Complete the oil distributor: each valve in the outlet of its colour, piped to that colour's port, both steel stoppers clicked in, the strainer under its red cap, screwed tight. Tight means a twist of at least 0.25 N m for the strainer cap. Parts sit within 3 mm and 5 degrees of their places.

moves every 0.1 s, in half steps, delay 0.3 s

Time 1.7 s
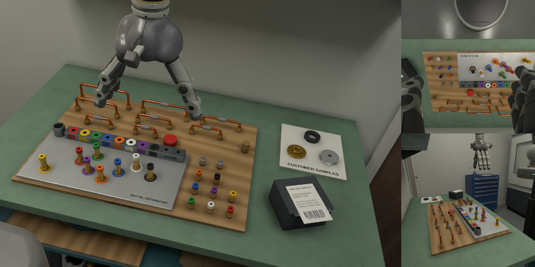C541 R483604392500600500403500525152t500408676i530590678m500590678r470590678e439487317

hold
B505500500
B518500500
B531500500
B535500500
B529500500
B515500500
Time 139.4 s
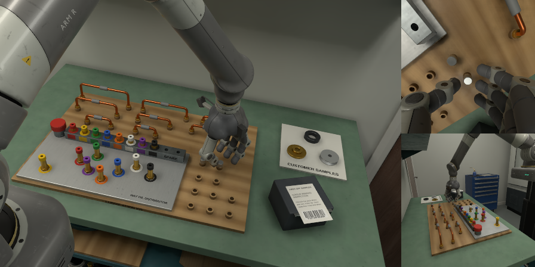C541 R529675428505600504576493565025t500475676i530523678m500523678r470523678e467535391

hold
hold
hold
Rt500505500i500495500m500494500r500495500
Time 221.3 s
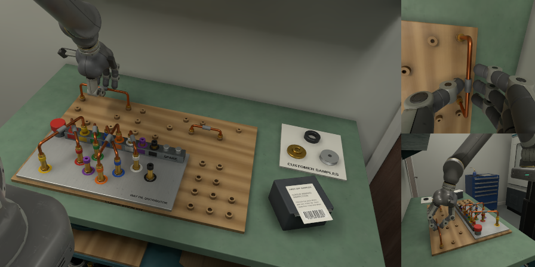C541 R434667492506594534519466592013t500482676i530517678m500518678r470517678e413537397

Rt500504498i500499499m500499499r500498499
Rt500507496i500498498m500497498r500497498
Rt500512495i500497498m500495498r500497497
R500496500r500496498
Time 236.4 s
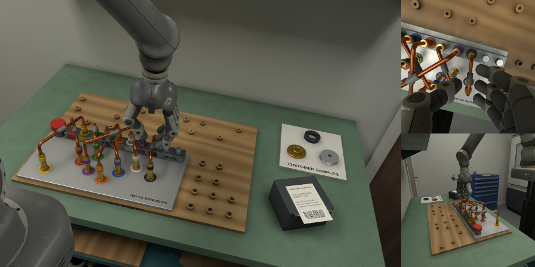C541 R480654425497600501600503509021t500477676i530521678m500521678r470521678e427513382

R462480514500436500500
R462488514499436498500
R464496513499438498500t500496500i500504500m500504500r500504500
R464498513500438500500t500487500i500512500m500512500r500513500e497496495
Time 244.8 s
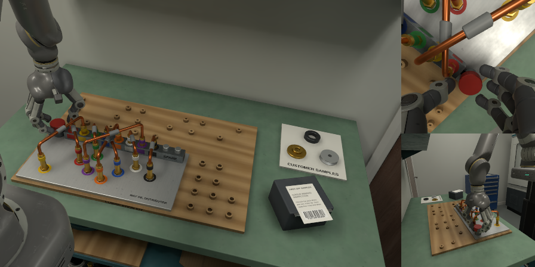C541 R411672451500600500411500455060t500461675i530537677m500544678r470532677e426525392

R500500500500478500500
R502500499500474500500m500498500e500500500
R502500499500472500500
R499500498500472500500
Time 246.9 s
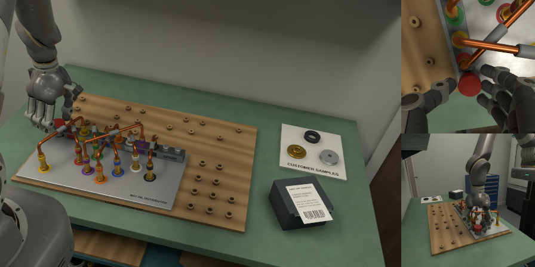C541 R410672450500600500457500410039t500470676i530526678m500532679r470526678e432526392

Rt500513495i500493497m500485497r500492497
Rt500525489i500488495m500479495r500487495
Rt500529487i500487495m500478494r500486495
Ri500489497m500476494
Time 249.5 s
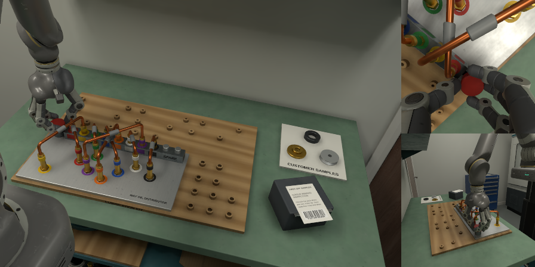C541 R411672451500600500411500454037t500476675i530508673m500536679r470509674e426525392

Rt500484500i500522504m500509499r500523502
Rt500485501i500528505m500505500r500521503
R500498500t500491501i500521503m500500499r500515502
Ri500510501m500495500r500507501
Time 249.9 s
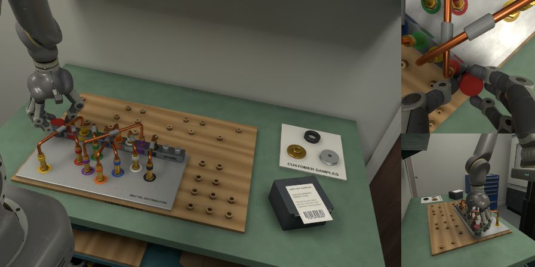C541 R411672451500600500411500454050t500469675i530519675m500543679r470521676e425525392

Rm500493500r500504501
hold
hold
hold
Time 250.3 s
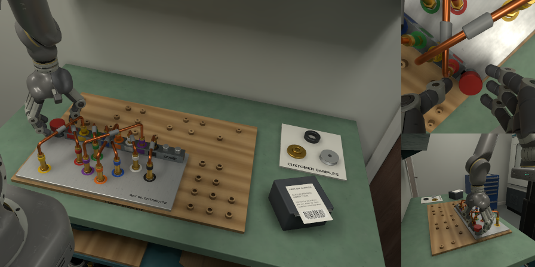C541 R411672451500600500411500455058t500460676i530538678m500541678r470536678e425525391

R498500501500490500500
R496500505500480500500
R494502506500476500500
R493502504500472500500
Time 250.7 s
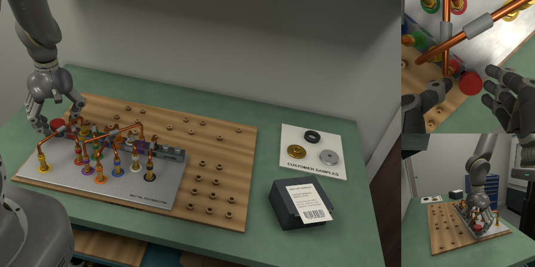C541 R411672451500600500412500452055t500460676i530538678m500538678r470537678e425525392

R494500506500474500500
R496500505500478500500
R496500502500488500500
hold
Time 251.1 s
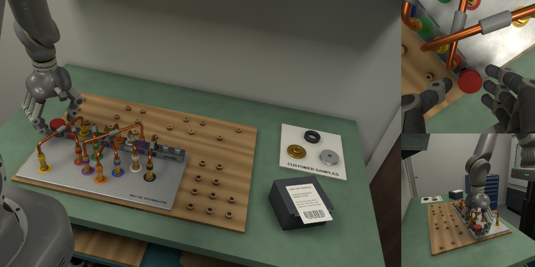C541 R409672452500600500424500435055t500460676i530538678m500538678r470537678e427526392

hold
Rt500504501i500497501m500495500r500495500
Rt500512501i500489501m500487500r500487500
Rt500512500i500489500
Rt500513500i500487500m500487500r500487500
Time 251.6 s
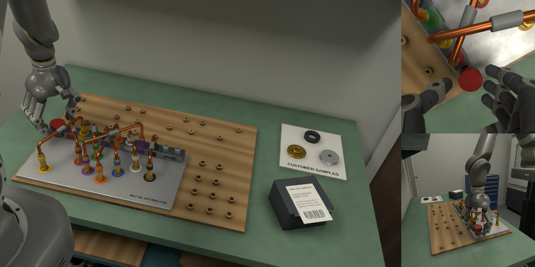C541 R409672452500600500427500431055t500460676i530538678m500538678r470537678e427526393

Rt500506499i500494499m500500499r500494499
Rt500501500i500495500r500496500
R503502501t500507498i500498499m500493498r500497499
Rt500518493i500491497m500485496r500492497
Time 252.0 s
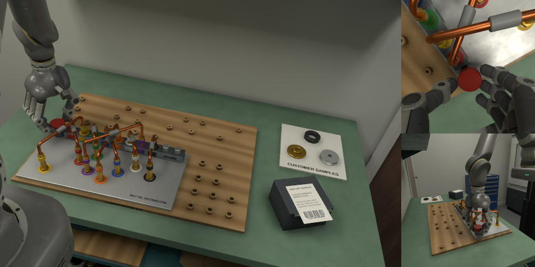C541 R408672452500600500427500431035t500471676i530526678m500529679r470523679e427526393

Rt500524491i500488496m500481496r500489496
R503500501500512500500i500488496m500482495
R503498501500524500500
R502500499500528500500t500522491i500487496m500480494r500497499e485498497
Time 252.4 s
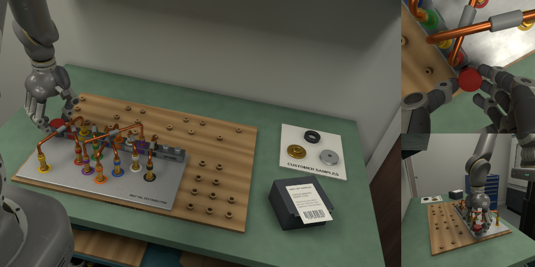C541 R409672452500600500427500432033t500473676i530525678m500530679r470519677e427526393

R502500499500530500500t500524490i500486496m500478494r500497499
R503498501502532499500t500527488i500485495m500476493r500496498
R503498501502532499500
R503498501500532500500r500498499
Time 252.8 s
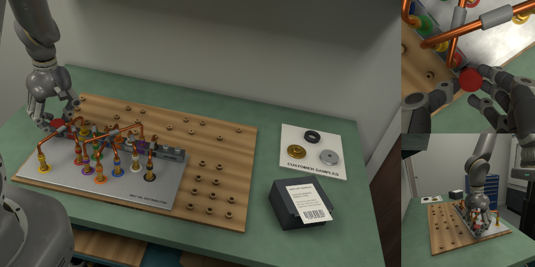C541 R409672452500600500418500442032t500475675i530524678m500531679r470511674e426526393

R502500499500530500500t500525489i500487496
R500500500502520499500
Rm500476493r500501501
hold
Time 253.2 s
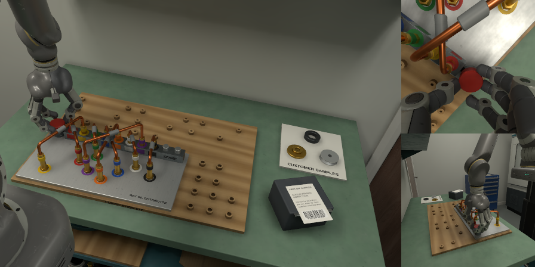C541 R410672452500600500407500464032t500476675i530523677m500531679r470507673e423526392

R500500500500504500500t500524490
hold
Rt500523490i500488496m500477493
Rt500517493i500491497m500482495
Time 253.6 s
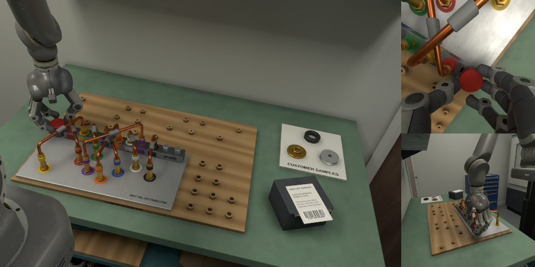C541 R410672452500600500405500468032t500476675i530523678m500531679r470508673e423526392

Rt500506498i500497499m500494499
Rt500499500i500501500m500501500r500501500
Rt500498500i500502500m500502500r500502500
Rt500497500i500503500m500503500r500504500
R498500501t500497500i500504500m500504500r500505501
Rt500487500i500513500m500510499r500522503
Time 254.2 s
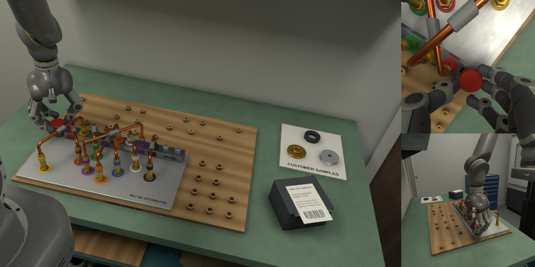C541 R410672452500600500405500469035t500474675i530524678m500533679r470508673e423526392

Rt500485500i500515500m500507499r500524504
Rt500489500i500510500m500502499r500521503
Rt500496500i500503500m500497499
R502498499m500497500r500505501
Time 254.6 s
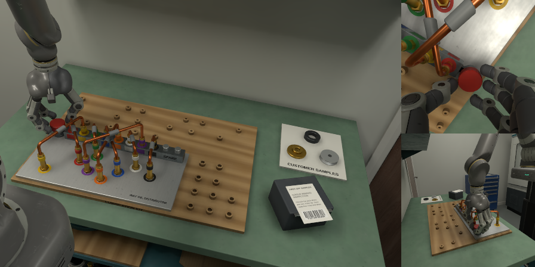C541 R410672452500600500405500470048t500467676i530532678m500539679r470520675e423526392

R502490499r500503501
R500480500m500499500
R500466500
R502454499
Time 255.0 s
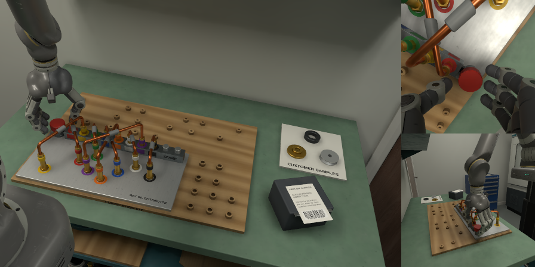C541 R410672452500600500405500470055t500460676i530538678m500538678r470536678e423526392

R509454495
R520458491
R539462483
R560462476498500501500t500496500i500504500m500504500r500505500
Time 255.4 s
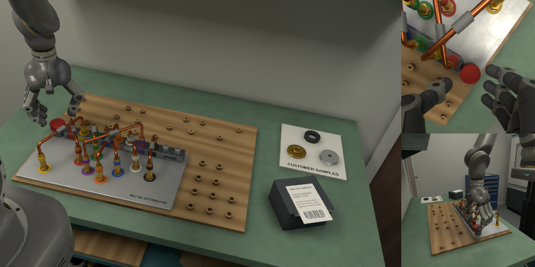C541 R411663452500600501405500470054t500460676i530538678m500538678r470537678e424520387

R576460468t500487500i500512500m500513500r500513500e538462465
R585460463i500512500r500513500e540460460
R587466459499500503500e544464460
R590474456
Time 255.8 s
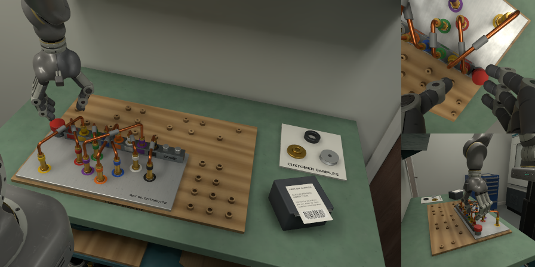C541 R421655448500600500405500470057t500459676i530539678m500539678r470539678e429514383

R592478452
R590478453
R588478452
R588478448498500501500
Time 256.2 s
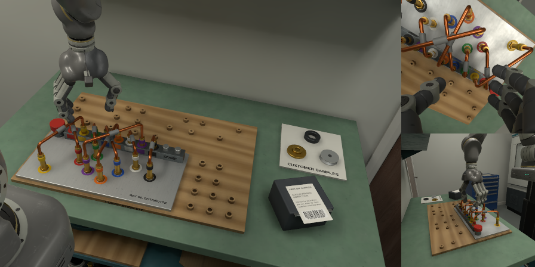C541 R443647437498600500405499470079t500448676i530550678m500550678r470550678e441504371

R587478446
R587478446498500501500
R585478447
R584478445
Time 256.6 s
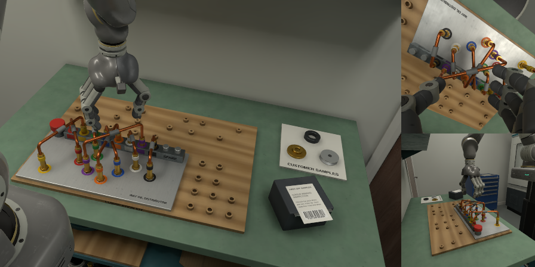C541 R460643427498600500405498470079t500448676i530550678m500550678r470550678e448500364

R582478442498502501500
R581478440
R583480439498500501500
R580478438
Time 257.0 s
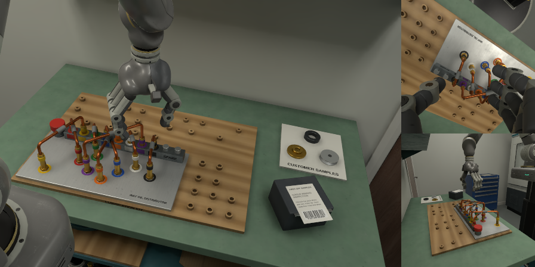C541 R479638415497600500405497470079t500448676i530550678m500550678r470550678e454496355

R579478436498500501500
R576478435
R572480440e509496479
R563484445
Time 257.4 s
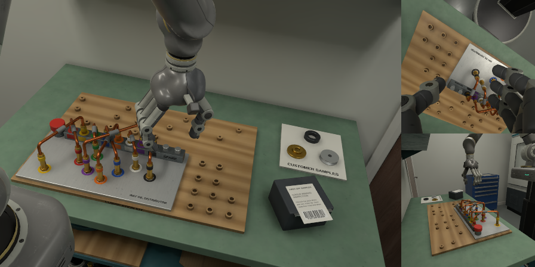C541 R499633399496600499405496470079t500448676i530550678m500550678r470550678e460493344

R549492455498500501500
R535500465
R523508480
R513510491
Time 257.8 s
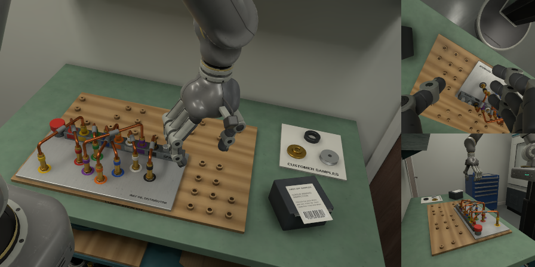C541 R512629388495600499405495470079t500448676i530550678m500550678r470550678e462493340

hold
hold
hold
hold
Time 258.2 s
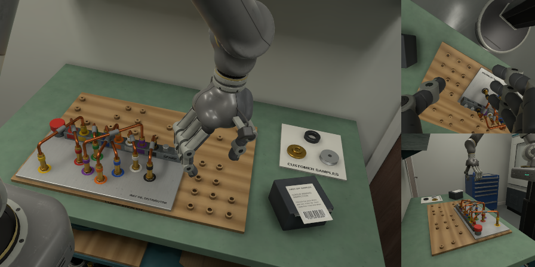C541 R517631384495600499405495470079t500448676i530550678m500550678r470550678e465493340

R500500500
hold
hold
hold
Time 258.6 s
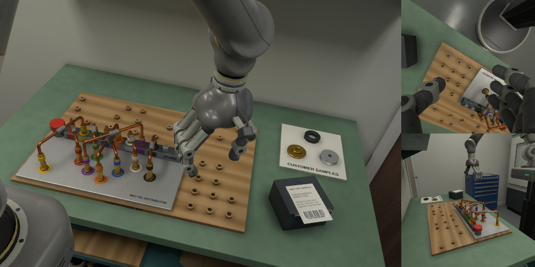C541 R517631384495600499405495470079t500448676i530550678m500550678r470550678e464493340

hold
hold
hold
hold
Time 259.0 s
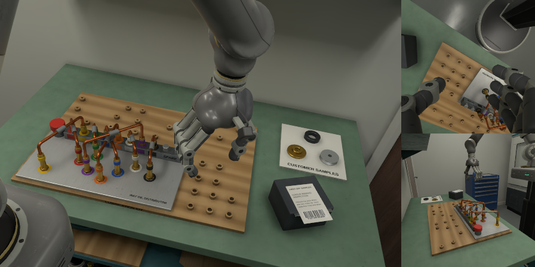C541 R517631384495600499405495470079t500448676i530550678m500550678r470550678e464493340

done
